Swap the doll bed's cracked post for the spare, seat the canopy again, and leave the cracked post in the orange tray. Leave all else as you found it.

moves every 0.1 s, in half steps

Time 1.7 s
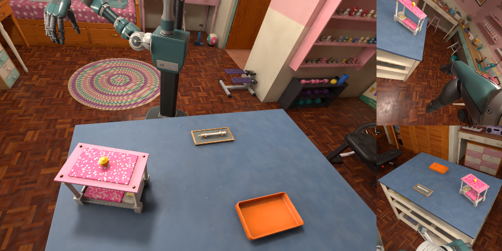C547 R386587441500600500484500401096t515488623i521606624m504606625r487607622l472604602e373571539

R502498502
B501501503
B503503511
B507507523
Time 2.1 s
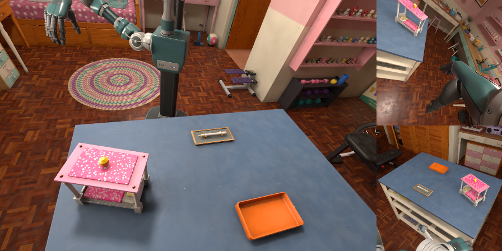C547 R388587438500600500486500401096t515488623i521606624m504606625r487607622l472604602e373571537

B511511535
B514514545
B516517555
B519519563
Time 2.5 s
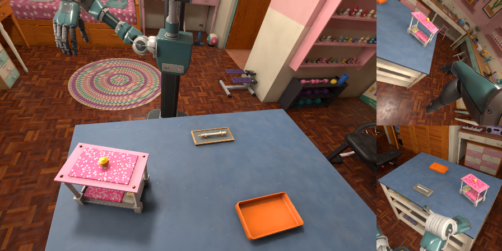C547 R407587418500600500501500400096t515488623i521606624m504606625r487607622l472604602e377571517

B521522569
B522523574
B522525578
B523525580
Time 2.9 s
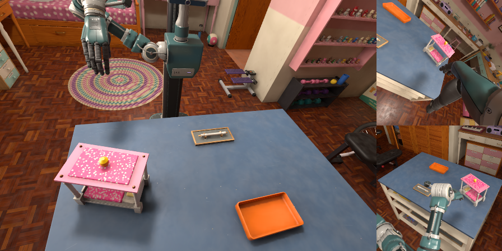C547 R442587393500600500523500403096t515488623i521606624m504606625r487607622l472604602e391571483

B523525580
B522525578
B521524575
B520522570
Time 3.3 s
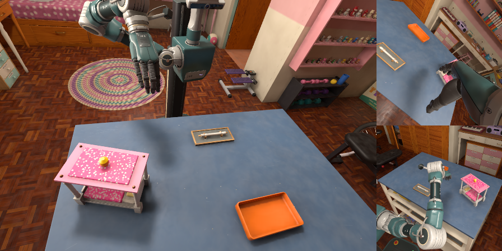C547 R484587376500600500545500411096t515488623i521606624m504606625r487607622l472604602e413571452

B519519563
B516517555
B514514546
B511511536
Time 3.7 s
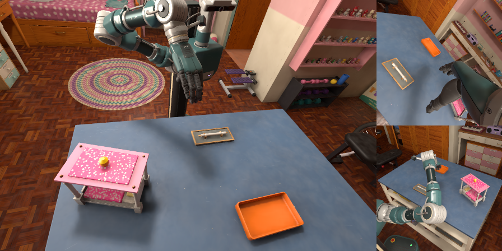C547 R513587370500600500558500419096t515488623i521606624m504606625r487607622l472604602e433571432

B508507524
B504503513
hold
hold
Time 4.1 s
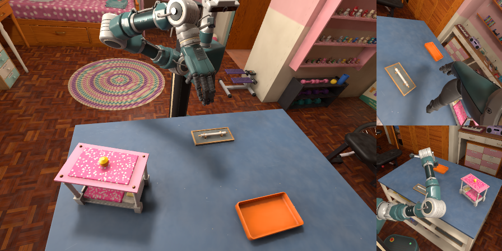C547 R519587369500600500561500421096t515488623i521606624m504606625r487607622l472604602e439571427

hold
hold
R503500502
hold
hold
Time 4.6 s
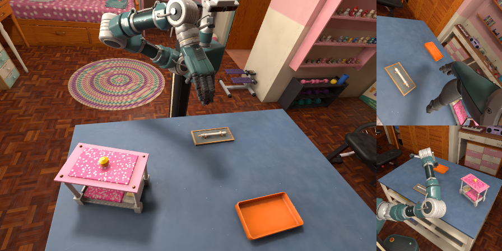C547 R519587369500600500561500421096t515488623i521606624m504606625r487607622l472604602e439571427

hold
E491501
E467504
E435508
E405512
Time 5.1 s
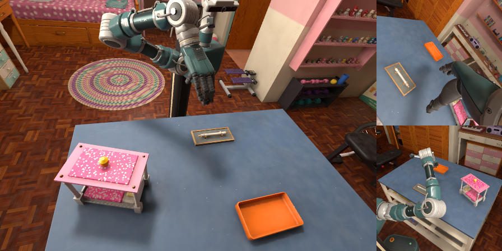C547 R519587369500600500561500421096t515488623i521606624m504606625r487607622l472604602e439571427

E391513
E398512
E425509
hold
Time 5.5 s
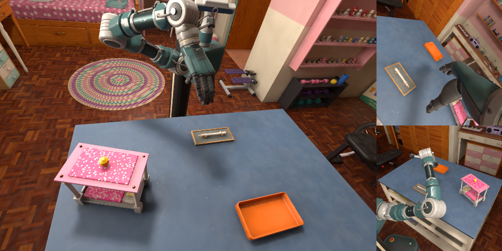C547 R519587369500600500561500421096t515488623i521606624m504606625r487607622l472604602e439571427

hold
hold
hold
hold
hold
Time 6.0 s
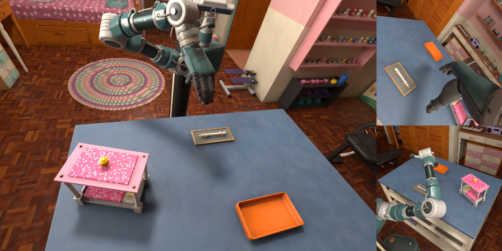C547 R519587369500600500561500421096t515488623i521606624m504606625r487607622l472604602e439571427

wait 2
Ri501500500r500492501l500499501
Ri502500500m501500500r500462496l502480507
Rm502500500r502438471l505448498
Ri502500500m502500500r502448450l507439471
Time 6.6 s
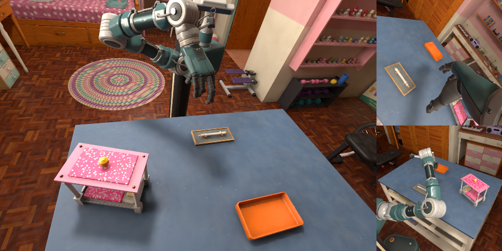C547 R519587369500600500561500421096t515488623i523605624m505606625r488551604l475563606e439571427

Rr503476452l505461452
Rl502488465
Rl500501484
hold
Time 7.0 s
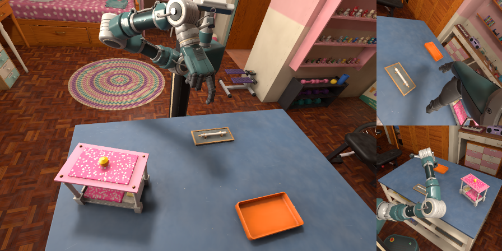C547 R519587369500600500561500421096t515488623i524605624m506606625r490540567l478539562e439571427

R492498494500504500500t500505501i500491501m500494500l500501497
R476498478500512500500t500511501i500486501m500489500
R458500460500520500500t500511501i500487500m500488500
R443500445500526500500t500513500i500489500m500488500
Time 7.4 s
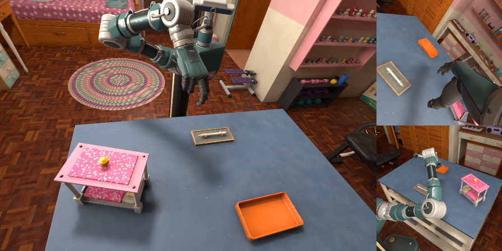C547 R513588362500600501552500415078t515499624i524590625m506594625r490540566l478539560e438572427

R433498437500532500500t500512500i500488500m500488500
R427498429498536500500t500512500i500488500m500488500
R425498425498536502500t500512500i500488500m500488500
R423498423500536502500t500511500i500495500m500488500
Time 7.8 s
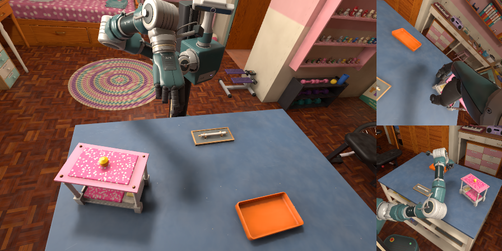C547 R497588347501600501529500404047t515514624i524575625m506579625r490540566l478539560e438572427

R423498425500538502500t500509500i500495500m500495500
R423498425498538500500t500502500i500498500m500496500
R423498423498538500500t500499500i500499500m500499500e524482484
R421496423498538502500t500505499i499496499m500495499r500501499l501500499
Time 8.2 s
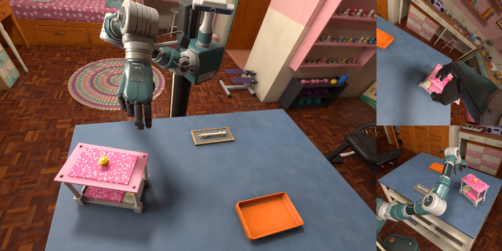C547 R480588330501600501501501400039t515519624i524573625m506573625r490540566l478539560e442569424

R423496423498538502500t500502500i500499500m500499500l501500500
R425498423498536502500t500505499i500497499m500497499
R433500429498534502500t500499500i500502500m500501500
R443504439498530500500
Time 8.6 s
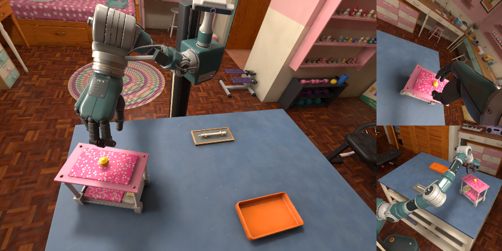C547 R464588314500600501475501403033t515523624i524571625m506571625r490541566l479539560e451566416

R456510456498522500500i500502501
R472516474498514502500
R486514488
R496506498498502500500
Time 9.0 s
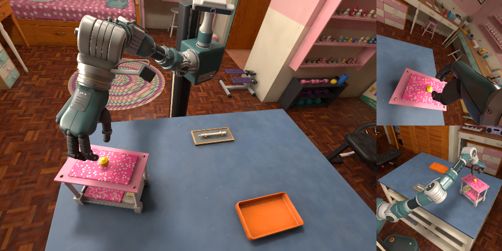C547 R458592308500600501467501406036t515521624i524572626m506572625r490541566l479539560e455567411

hold
hold
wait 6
R500496506
hold
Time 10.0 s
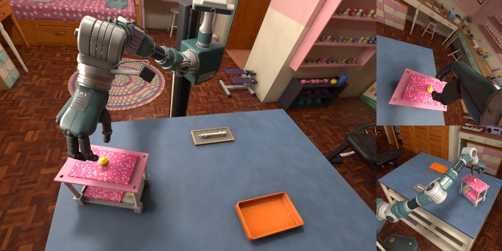C547 R458591308500600500467500406036t515521624i524572626m506572625r490541566l479539560e455567411

R502498506
hold
hold
R496522504t500502501i500498500m500499501
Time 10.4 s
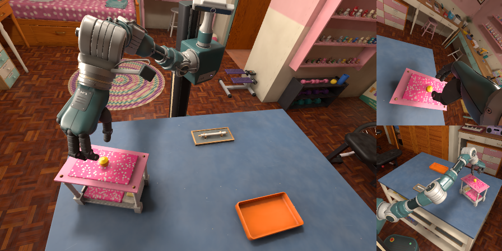C547 R458591309500600500467500406036t515521624i524572626m506572625r490541566l479539560e455567411

R494544504500502502500t500503500m500499500
R494560504t501510499i500494499m500496499r500500498l500500498
R498558504t500501500i500499500m500499500r500500501l500499500e476522506
R500550504i500501500
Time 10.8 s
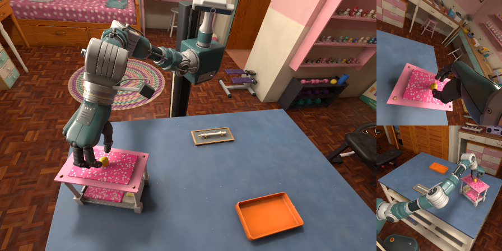C547 R457603309500600500466500406026t516528624i524568625m506569625r490540565l479539559e450571413

R500534504l500500501
R500518504
Rt500499500
hold
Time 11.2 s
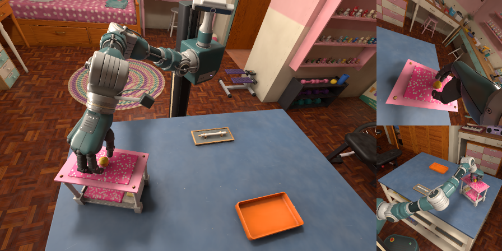C547 R457608309500600500466500406031t515524624i524570625m506570625r490541566l479539560e448573413

hold
Rt501508500i498496500m498496501
Ri499496500
Ri499496500m498495500
Rt500502500i500496500m499494499
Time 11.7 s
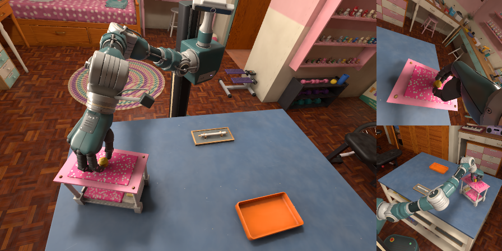C547 R457608309500600500466500406020t516531624i522566625m504565626r490541566l479539560e448573413

R502500502i499496500m500493498
Ri499496500m500494498
Rt500502499i499496500m500494498
R500498504i500496500m500494499
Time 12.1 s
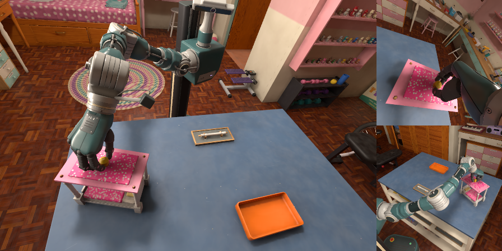C547 R458608309499600500466500406016t516529625i521562626m503559624r490541566l479539560e448573413

Rt500505499i500496500
Rt500507499i500495499
Rt500509499i500495499m501497499
Rt500511498
R500496504
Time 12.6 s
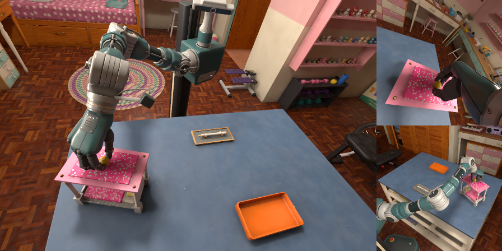C547 R458608309500600500466500406014t516530625i522561626m504558625r490541566l479539560e448573413

R500488504
R502476504
R502460504
R504450506
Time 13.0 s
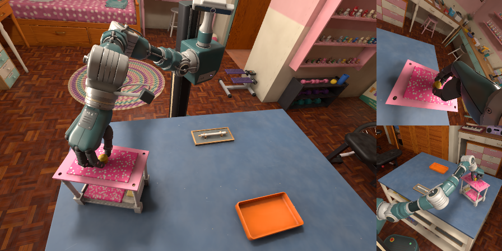C547 R457603309499600500466500406014t516530625i522562627m504558625r490541566l479539560e449571413

R508444514
R518442528
R537464556
R557490581e465488554
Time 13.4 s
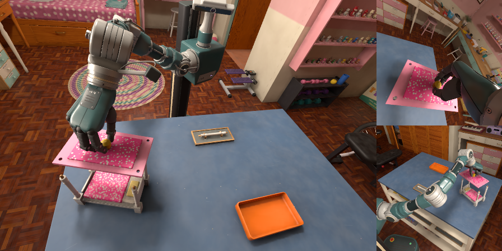C547 R462593314499600500466500406014t516530625i522562627m504558625r490541566l479539560e450567416

R565510593e461492558
R565518595500502500500e465496552
R563532589e470504544
R559548583e474508536
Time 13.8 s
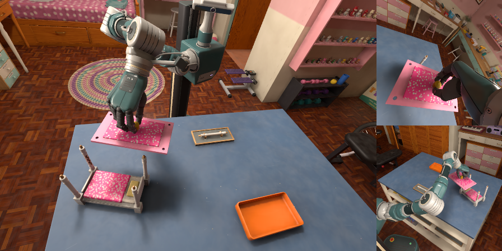C547 R476597333499600499466499406014t516530625i522562627m504558625r490541566l479539560e442565428

R549572569e474516526
R535590550e476524514
R522604530e478532500
R510610514e482534492
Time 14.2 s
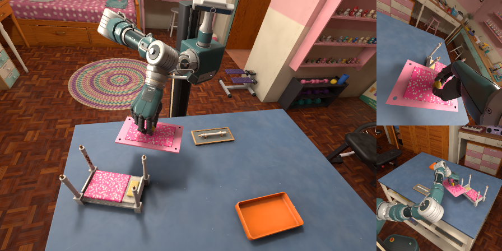C547 R484615344500600499466499406014t516530625i522562627m504558625r490541566l479539560e437569432

R504610504e486532486
R502608502e490530482
R500596502
R500580502
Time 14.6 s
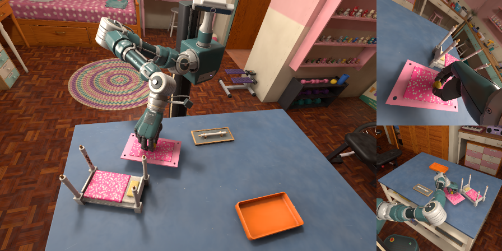C547 R484638345500600500466500406014t516530625i522562627m504558625r490541566l479539560e435575429

R500558502
R500538502
R500518502
R502504502
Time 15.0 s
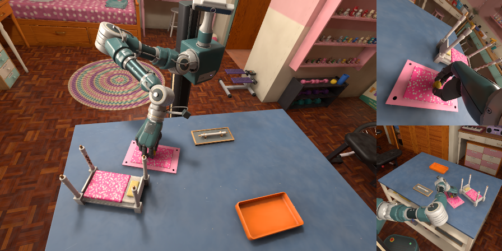C547 R484648345500600500466500406014t516530625i522562627m504558625r490541566l479539560e435578427

hold
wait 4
R500498500
hold
hold
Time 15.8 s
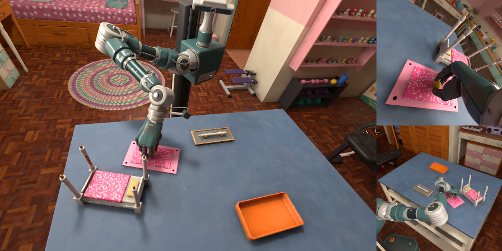C547 R484648345500600500466500406014t516530625i522562627m504558625r490541566l479539560e435579427

hold
R500500502
R500504502
R502508502
R502510502
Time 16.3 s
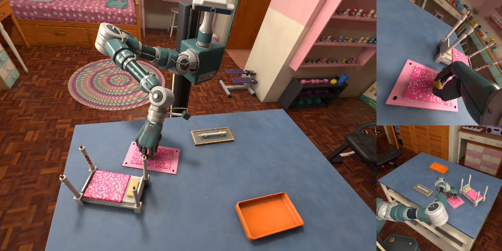C547 R484649345500600499466499406014t516530625i522562627m504558625r490541566l479539560e435579426

R500498502
Rt499502499
Rt499502498
Rt499504498
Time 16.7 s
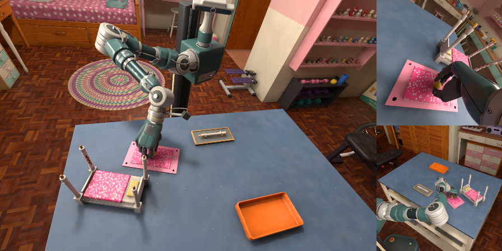C547 R484649345500600500466500406015t515528625i522560626m504557625r490541566l479539560e435579426

Rt499507497
Rt499510497
Rt500508498i500498499m500498499
Rt500502500i500499500m500499500
Rt500499500i500501500m500501500
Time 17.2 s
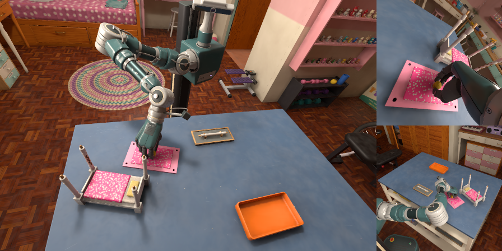C547 R484649345500600500466500406015t515529624i522561626m504557625r490541566l479539560e435579426

Rt500498500m500501500
Rt500498500i499502500m500502500
Rt500497500i499502500m500503500
Rt500494500i500507500m500507500
Rt500496500i501507499m501509500
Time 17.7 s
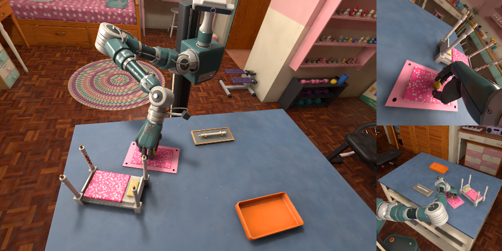C547 R484649345500600500466500406024t515524624i522565626m504562625r490541566l479539560e435579426

Rt500499500
Rt500502500i501502499m502504500
R502496504i501500500
R502476504
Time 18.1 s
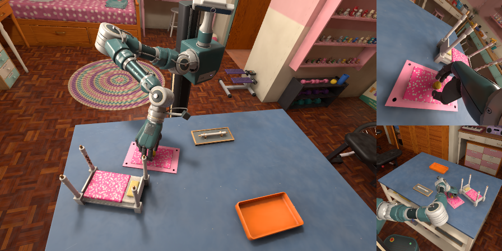C547 R484648345500600500466500406030t515524624i523569625m506569625r490541566l479539560e435579426

R498454502500502498500
R488432500496502490500
R476424496492500480500
R450420485488502474500
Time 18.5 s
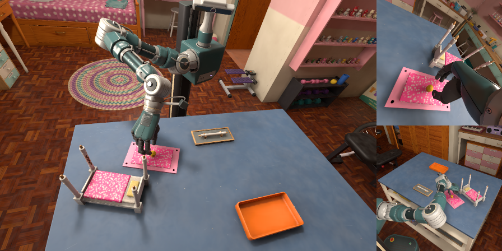C547 R482636344507600497466500406030t515524624i523569626m506569625r490541566l479539560e433576433

R430424477486502468500
R420428473484502466500
R416430473484502466500
R416434471486502468500
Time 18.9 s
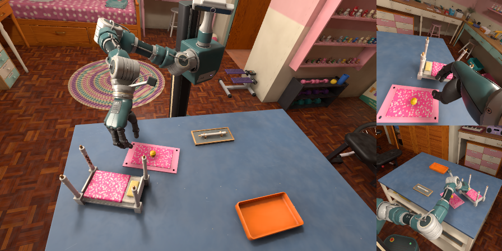C547 R467620337531594487464499407030t515524624i523569626m506569625r490541566l479539560e427581444

R416434471486502468500
R418436469484502466500
R418440471484502466500
R420450471484502466500
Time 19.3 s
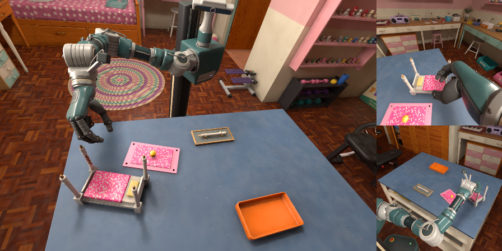C547 R449606330553582477462498407030t515524624i523569626m506569625r490541566l479539560e423591444

R424460473484502466500
R432474475484502466500
R438486477484504466500
R444502479484504466500
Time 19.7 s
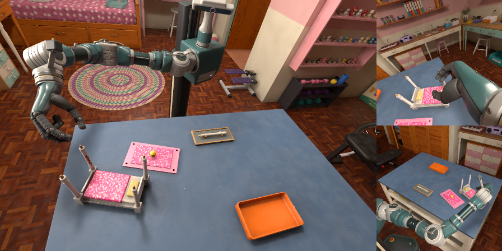C547 R435599324571563468460498408030t515524624i523569626m506569625r490541566l479539560e422601439

R450516483486502466500
R458532486486502466500
R466546488484504466500
R472562492484504466500
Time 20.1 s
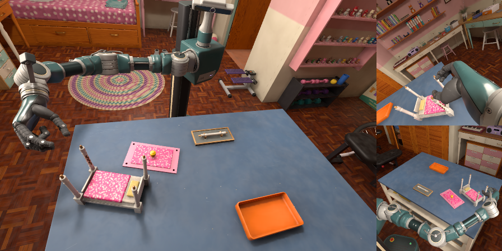C547 R426605320584539461458499409030t515524624i523569626m506569625r490541566l479539560e422611437

R480574494486502468500
R488578496488502472500e506576492
R498576498490502476500e510582492
R502560500492500482500e514568492
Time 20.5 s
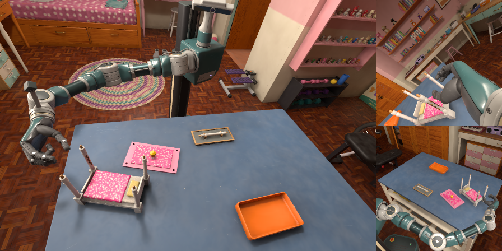C547 R422619319589516457457500410030t515524624i523569626m506569625r490541566l479539560e422627437

R504542502496500488500e512548492
R504520502e508524492
hold
hold
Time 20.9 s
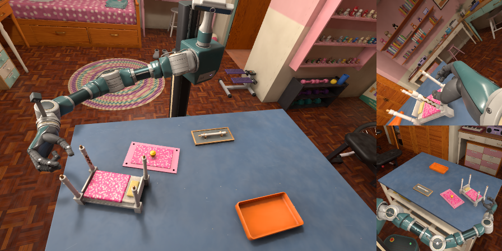C547 R423625319590511457457500410030t515524624i523569626m506569625r490541566l479539560e424633437

R502498502500500500500
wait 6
R504498502
hold
hold
hold
